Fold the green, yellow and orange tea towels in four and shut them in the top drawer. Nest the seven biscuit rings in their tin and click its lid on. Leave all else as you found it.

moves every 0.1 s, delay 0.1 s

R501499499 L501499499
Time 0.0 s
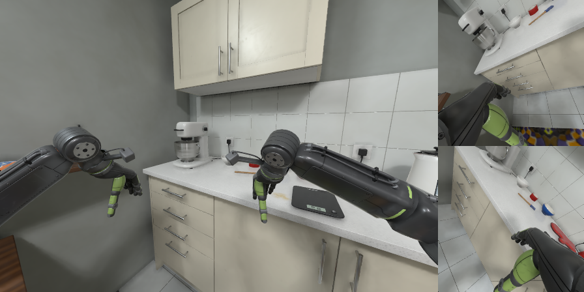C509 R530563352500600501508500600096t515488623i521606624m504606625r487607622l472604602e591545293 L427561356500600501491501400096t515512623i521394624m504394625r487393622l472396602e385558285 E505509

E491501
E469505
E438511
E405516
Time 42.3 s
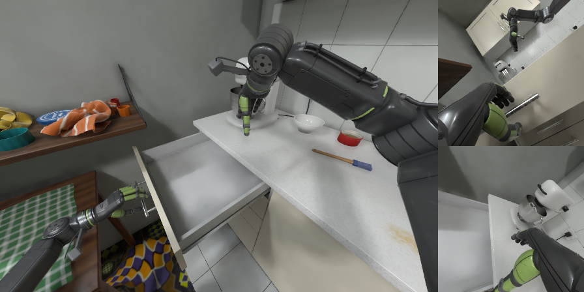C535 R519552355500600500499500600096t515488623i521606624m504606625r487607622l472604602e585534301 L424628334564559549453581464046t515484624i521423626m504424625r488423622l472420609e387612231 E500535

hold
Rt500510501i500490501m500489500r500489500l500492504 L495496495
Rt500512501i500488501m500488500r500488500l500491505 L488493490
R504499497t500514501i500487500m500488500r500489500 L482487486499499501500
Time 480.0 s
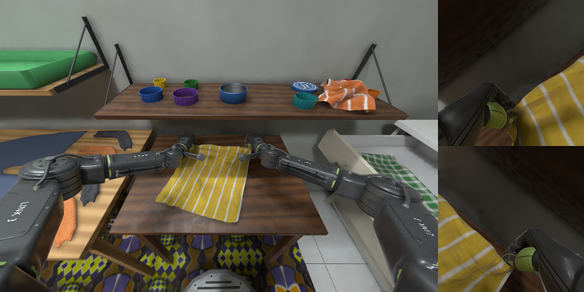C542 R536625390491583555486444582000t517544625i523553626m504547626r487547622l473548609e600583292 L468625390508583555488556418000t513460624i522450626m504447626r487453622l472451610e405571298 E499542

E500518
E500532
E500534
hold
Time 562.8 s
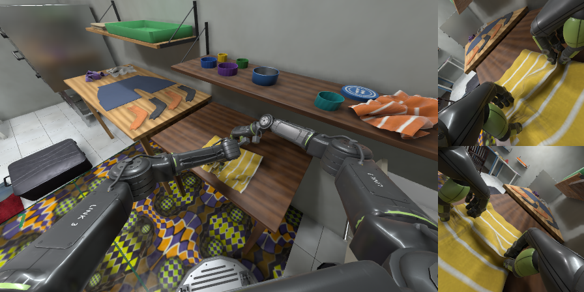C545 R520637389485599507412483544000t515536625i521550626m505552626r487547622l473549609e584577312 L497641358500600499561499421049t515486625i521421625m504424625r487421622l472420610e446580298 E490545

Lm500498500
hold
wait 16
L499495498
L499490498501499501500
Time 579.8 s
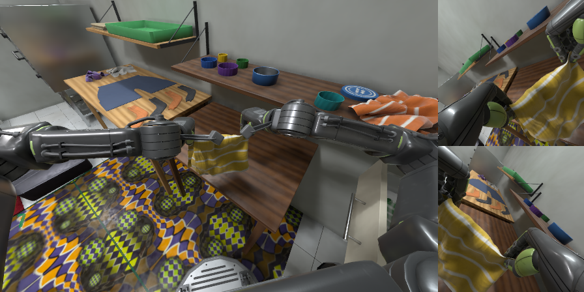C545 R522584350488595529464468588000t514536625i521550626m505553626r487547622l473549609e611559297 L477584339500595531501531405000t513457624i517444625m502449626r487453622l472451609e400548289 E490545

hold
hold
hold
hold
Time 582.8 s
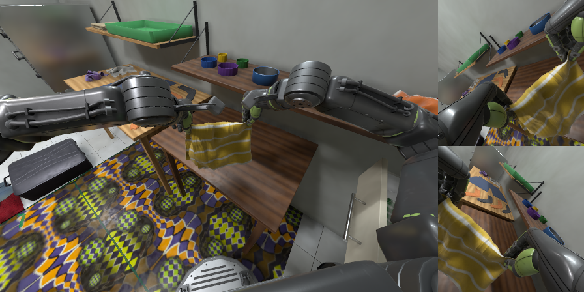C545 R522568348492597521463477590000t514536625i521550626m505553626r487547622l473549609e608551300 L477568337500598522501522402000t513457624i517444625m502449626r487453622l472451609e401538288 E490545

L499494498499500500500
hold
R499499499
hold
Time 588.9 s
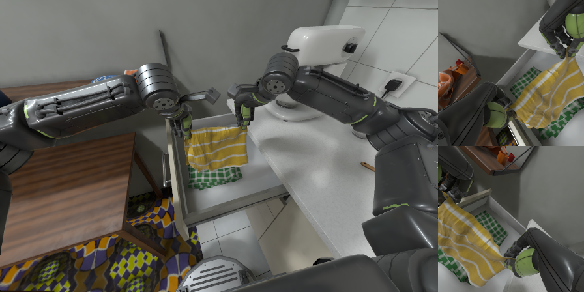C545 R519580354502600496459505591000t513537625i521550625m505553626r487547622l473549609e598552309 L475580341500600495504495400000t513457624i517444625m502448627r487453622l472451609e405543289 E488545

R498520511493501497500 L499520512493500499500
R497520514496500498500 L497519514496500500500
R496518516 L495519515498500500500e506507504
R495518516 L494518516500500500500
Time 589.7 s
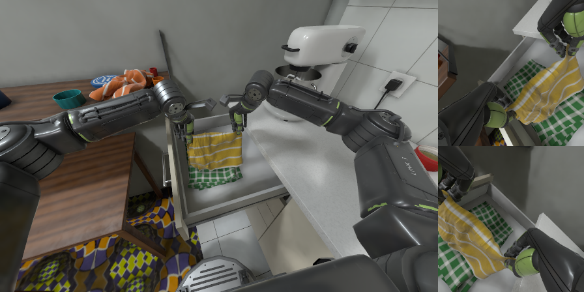C545 R517596367506599486460515591000t513537625i521550625m505553626r487547622l473549609e590557314 L472596354501599486504486401000t513457624i517444625m502448627r487453622l472451609e409551292 E488545

R494516517505500502500 L494516517506500500500
R494516517506500502500 L494516517507500500500
R495515517507500503500 L494515517507500500500
R494515517507500503500 L494515517507500500500
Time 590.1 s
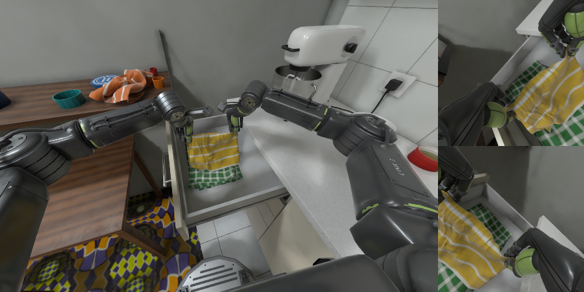C545 R514604376503600493460508591000t513537625i521550625m505553626r487547622l473549609e587562315 L470603363500600493504493400000t513457624i517444625m502448627r487453622l472451609e410556292 E488545

R494515517507500503500 L494515516507500500500
R494514516507500503500 L493514515507500500500
R496512514506500502500 L494513514507500500500
R496509511505500502500 L495510511506500500500e502504501
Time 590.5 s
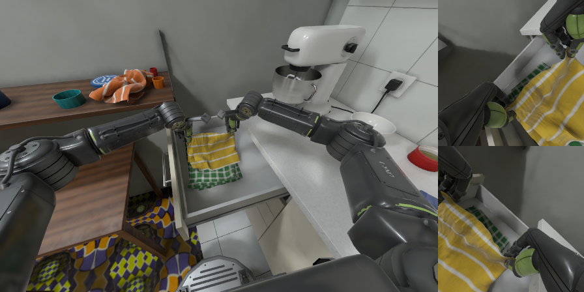C545 R512611384499600503460497592000t513537625i521550625m505553626r487547622l473549609e585566315 L467610371500600503504503400000t513457624i517444625m502448627r487453622l472451609e410561292 E488545

R497507507 L497507508504500500500e503503501
R499503503502500501500 L498502504
hold
hold
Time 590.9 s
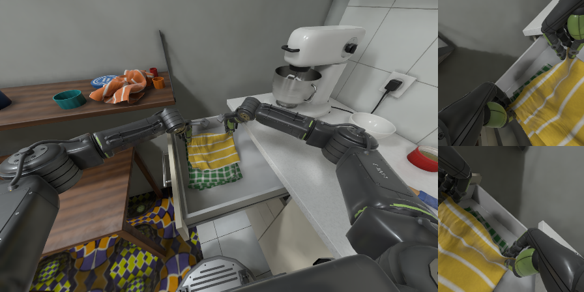C545 R510614388496600508460492591000t513537625i521550625m505553626r487547622l473549609e584569315 L466614375500600508504508400000t513457624i517444625m502448627r487453622l472451609e411563292 E488545

hold
hold
R499499500 L499499499
R498501502 L498501502501500500500
R497503505501500500500 L497503505
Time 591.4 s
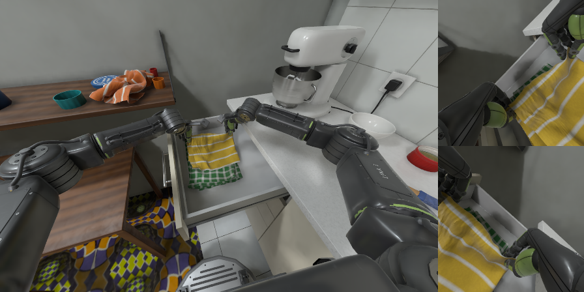C545 R510615388496600508460491591000t513537625i521550625m505553626r487547622l473549609e584569315 L466614375500600509504509400000t513457624i517444625m502448627r487453622l472451609e411563292 E488545

R497505508 L497506508501500500500
R496507511502500500500 L496508511502499500500
R495509513502501501500 L495509513503499501500
R495510515503501501500 L494509514
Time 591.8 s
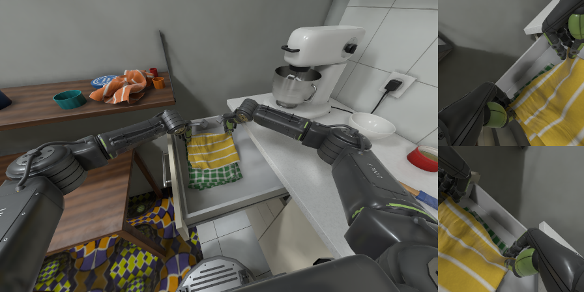C545 R509617392496599509460490591000t513537625i521550625m505553626r487547622l473549609e581571316 L465617379500599510505510401000t513457624i517444625m502448627r487453622l472451609e413565293 E488545

R495509515 L494510514502500500500
R496510514502500500500 L495511514503500500500
R495510513502500501500 L495511514
R495511513502500501500 L495510513502500500500
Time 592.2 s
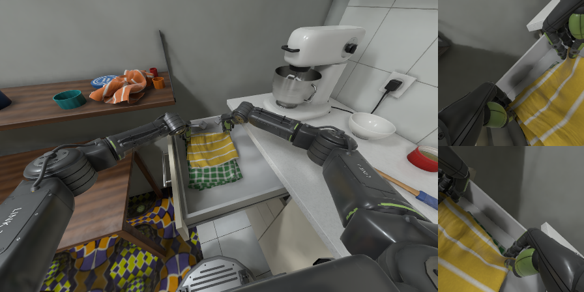C545 R507621398495599512461487591000t513537625i521550625m505553626r487547622l473549609e575573318 L463622385499599513505513401000t513457624i517444625m502448627r487453622l472451609e416568294 E488545

R496510513 L495510512
R497509511501500500500 L496509510
R497507508 L497507508501500500500
R498505505501500500500 L497505505
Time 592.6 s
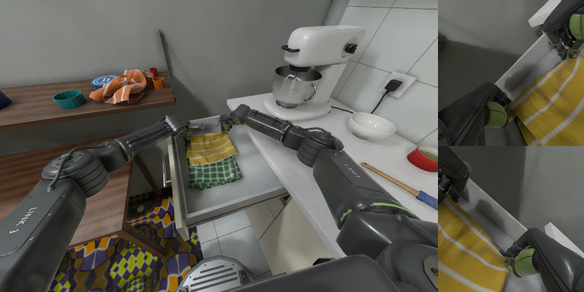C545 R505627405494599513461485591000t513537625i521550625m505553626r487547622l473549609e569575319 L461627391499599515505515401000t513457624i517444625m502448627r487453622l472451609e421571295 E488545

R499502502 L498502502501500500500
R499500499501500500500
hold
R500498499
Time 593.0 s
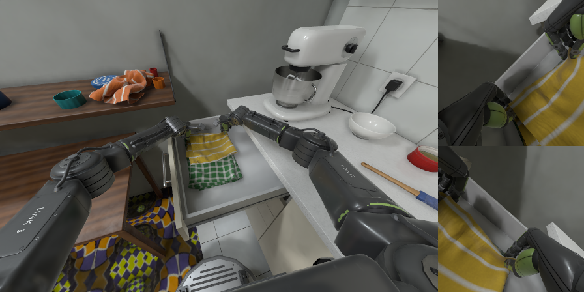C545 R505629407494599514461485591000t513537625i521550625m505553626r487547622l473549609e566576319 L460629393499599516505516401000t513457624i517444625m502449627r487453622l472451609e423572295 E488545

R500498499
hold
hold
L499499499
R500502500499500500500 L499502500
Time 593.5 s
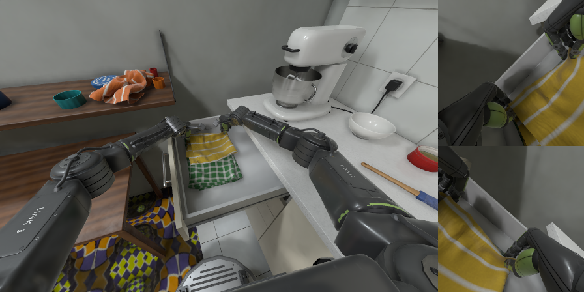C545 R505629407494599514461484591000t513537625i521550625m505553626r487547622l473549609e566576319 L460629393499599516505516401000t513457624i517444625m502449627r487453622l472451609e423572295 E488545

R500505501e493498502 L500506501499501500500
R499504500499499500500
R500500499
R500498498500500500500
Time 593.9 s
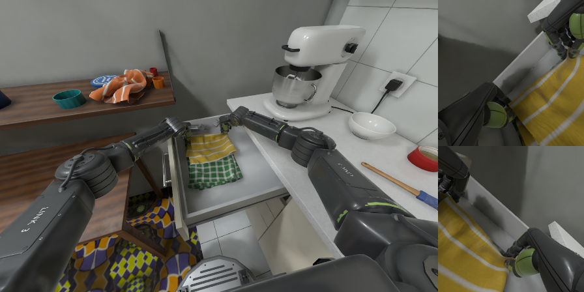C545 R505631407494599513460486591000t513537625i521550625m505553626r487547622l473549609e565575319 L460631394499599514504514401000t513457624i517444625m502448627r487453622l472451609e425573295 E488545

hold
hold
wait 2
Rt505530486i498484492m500492495r500503500l499502500 Lt506473487i503516494m502509495r500497500l499498501
Rt503512495i499500499m499504498r500511501l497511501 Lt504492495i503504497m501496498r499489501l498491501
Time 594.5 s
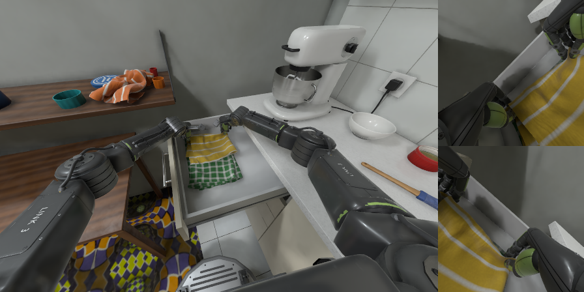C545 R505630407494599513460486591000t513537625i521550625m505553626r487547622l473549609e565575319 L460630394499599515504515401000t513457624i517444625m502448627r487453622l472451609e425573295 E488545

Rt502490499i500517500m499517500r499519501l498519501 Lt502516500i503488500m501480501r499479502l499480501
Rt502481501i500521500m500519500r500520500l500522500 Lt501524501i502485500m501479499r500480500l500478500
Rt502478501i500520499m500516499r501513499 Lt500526501i501482500m501484499r501488499l501486499
Rt500488500i500511499m500507499r501509499l502508499 Lt500513500i501491500r501492498l501493499
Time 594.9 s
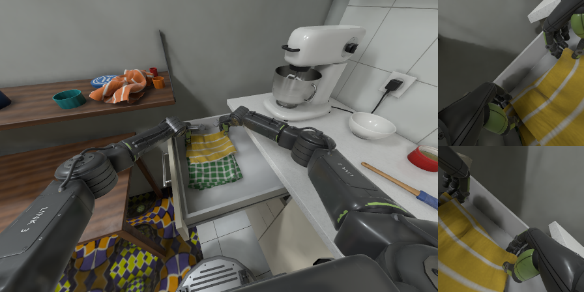C545 R505630407494599513460486591029t515526624i521568626m504571626r487567622l471571610e565575319 L460630394499599515504515401028t515474624i521431625m504429626r487432623l471430610e425573295 E488545

Rt500497500i500504500m500501500r500506500l501504499 Lt500504500i500497500r500494499l501495499
Lt500499500r500496500
Ri500499500m500499500r500502500
Ri500499500
hold
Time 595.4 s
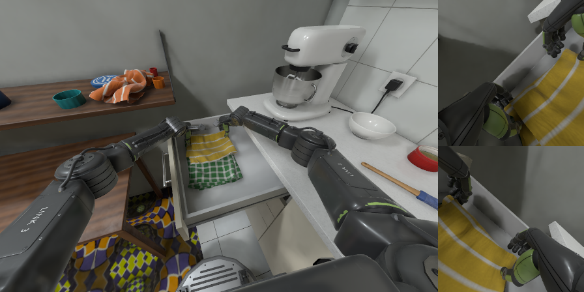C545 R505630407494599513460486591040t515519624i521574625m504574625r487575622l472577609e565575319 L460630394499599515504515401040t515481624i521426625m504426625r487425622l472423609e425573295 E488545

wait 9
R499494498501501500500 L500495498501500500500
R499488497503501501500 L500489497504500500500e493494500
R500482496505501501500 L500483496506500500500
R501477495505501502500 L500479494508501500500
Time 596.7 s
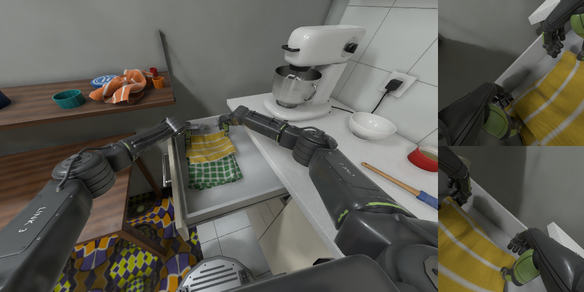C545 R505628407493599515461484591040t515519624i521574626m504574625r487575622l472577609e567575319 L460629394499599517504517402040t515481624i521426625m504426625r487425622l472423609e423571295 E488545

R502474492506502502500 L501478492509501500500
R503474488506501502500 L501479491508501500500
R505477483504500502500 L503484489506500500500
R507479480502500501500 L503489487504500500500
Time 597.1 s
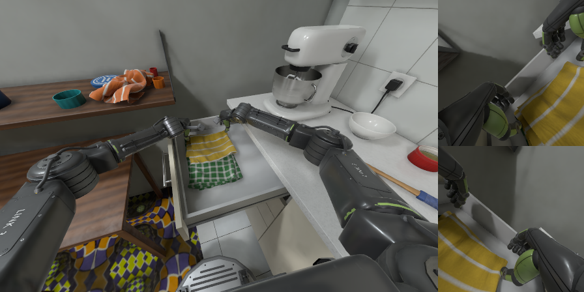C545 R506618404491597523464475590040t515519624i521574626m504574625r487575622l472577609e575573318 L461620392499596529503529404040t515480624i521426625m504426625r487425622l472423609e415569293 E488545

R508482477501499501500 L504492485
R508482476501499501500 L503493485502500500500
R508483476501499500500 L504493485502500500500
R508483477501499500500 L503494486502500500500e493497497
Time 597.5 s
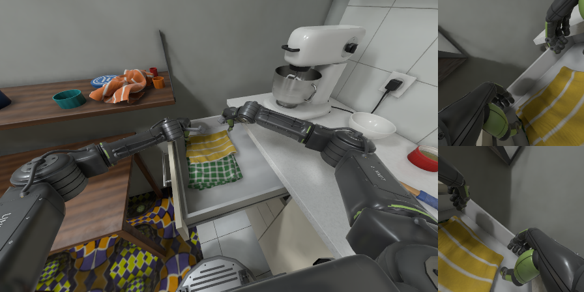C545 R509610396489596526464472589040t515519624i521574626m504574625r487575622l472577609e585571314 L462616387499594534503534406040t515480624i521426625m504425625r487425622l472423609e410569291 E488545

R508484478501499500500 L503494487
R507485481501499501500e515492493 L502494488501500500500
R505488485 L503495490
R503491488500499500500 L502496492501500500500
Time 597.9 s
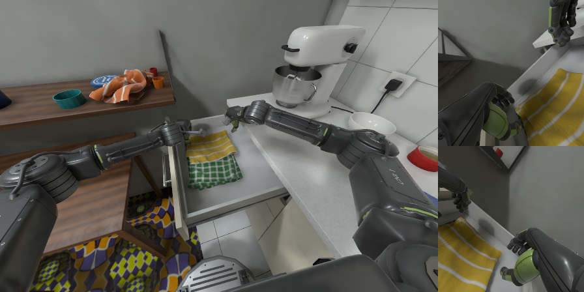C545 R513604387488595528463470588040t515519624i521574626m504574625r487575622l472577609e593569311 L464614381499593536503536407040t515480624i521426625m504426625r487425622l472423609e407568289 E488545

R501495493
L499499498
hold
hold
L498508499501499500500
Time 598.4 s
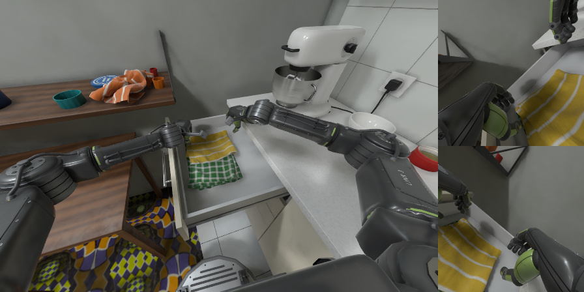C545 R514602384488595528462470587040t515519624i521574626m504574625r487575622l472577609e595568309 L464613380499593537503537407040t515480624i521426625m504426625r487425622l472423609e406569289 E488545

L497517500502498500500
R499499498 L497522501502498500500
L497521501502498500500
L497521501502498500500
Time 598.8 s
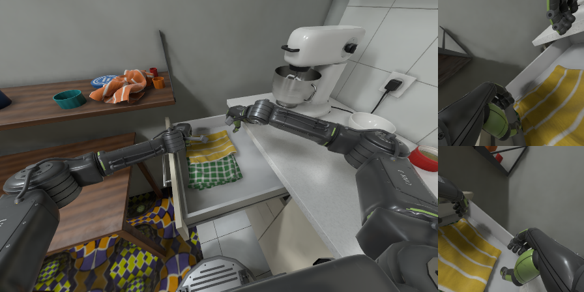C545 R514602384488595528462470587040t515519624i521574626m504574625r487575622l472577609e595568309 L463619380498592539505539408040t515480624i521426625m504425625r487425622l472423609e407573288 E488545

L497519501502498500500
L498511500e503505500
hold
hold
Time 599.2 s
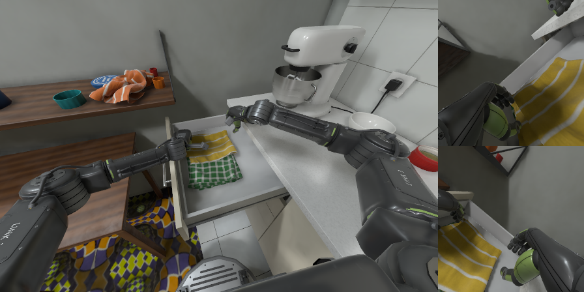C545 R514602384488595528462470587040t515519624i521574626m504574625r487575622l472577609e595568309 L462627381497591540507541409040t515480624i521426625m504425625r487425622l472423609e409578288 E488545

hold
hold
L499501499
L499503499
L499504499
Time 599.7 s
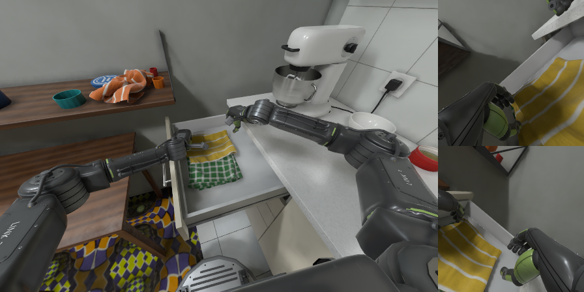C545 R514602384488595528462470587040t515519624i521574626m504574625r487575622l472577609e595568309 L462627381497591541507541409040t515480624i521426625m504425625r487425622l472423609e409577288 E488545

L500503499
L500503498
L499503498
L499503499
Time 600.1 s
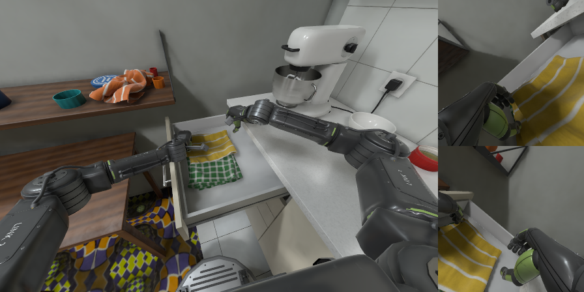C545 R514602384488595528462470587040t515519624i521574626m504574625r487575622l472577609e595568309 L462629381497591540507541409040t515480624i521426625m504425625r487425622l472423609e409579288 E488545

L499503499
L499503499
L499503499
L500503499
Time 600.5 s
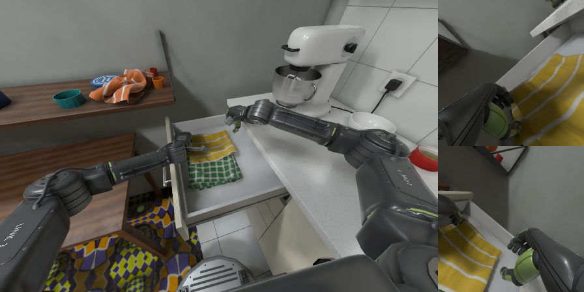C545 R514602384488595528462470587040t515519624i521574626m504574625r487575622l472577609e595568309 L462631381497591541507541409040t515480624i521426625m504425625r487425622l472423609e410580287 E488545

L500503499
L499503499
L499503499
L500503499
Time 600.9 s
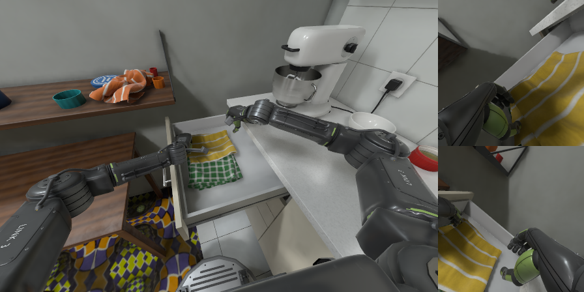C545 R514602384488595528462470587040t515519624i521574626m504574625r487575622l472577609e595568309 L462633381497591540507541409040t515480624i521426625m504425625r487425622l472423609e410581287 E488545

L499499499
L499498499
Lt500502501
hold
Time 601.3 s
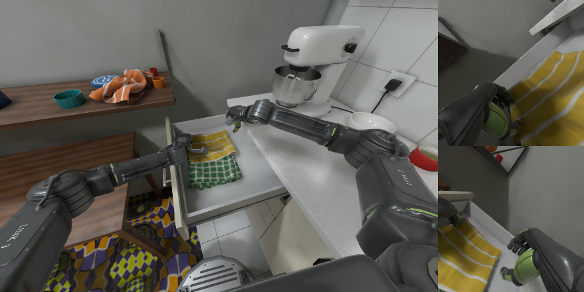C545 R514602384488595528462470587040t515519624i521574626m504574625r487575622l472577609e595568310 L462633381497591540507540409039t515480624i521426625m504425625r487425622l472423609e410581287 E488545

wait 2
L499499500
L499500502t500502500
L499500504
L498499505
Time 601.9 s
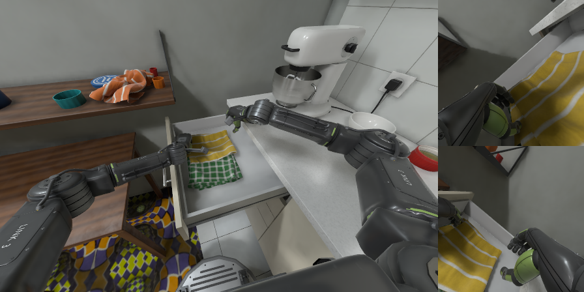C545 R514602384488595528462470587040t515519624i521574626m504574625r487575622l472577609e595568310 L462633382497591540507541409040t515481625i521426625m504425625r487425622l472423609e410581288 E488545

L498499506
L498500506
L497500506
L497500506
